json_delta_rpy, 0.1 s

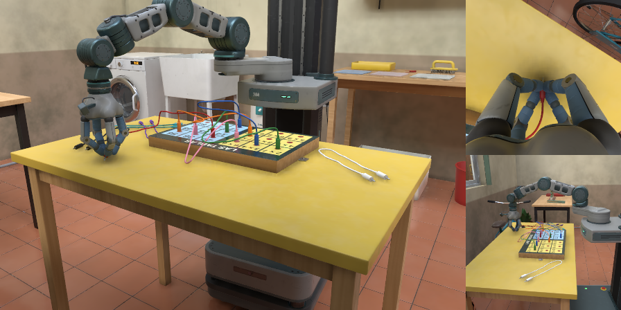R 680 -237 27, 0 0 -100, -41 -91 0, 9, tips 0 -12 153, 10 0 153, 0 16 156, -19 0 156. Base. Camera 1447 556 349, -84 -44 -31, -46 89 -1

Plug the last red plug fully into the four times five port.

{"arm": {"position": {"x": 0.1, "y": 0.1, "z": 4.0}, "grip": 0.00, "ring": {"ring_x": 1.1, "ring_y": 0.0, "ring_z": -0.6}}}
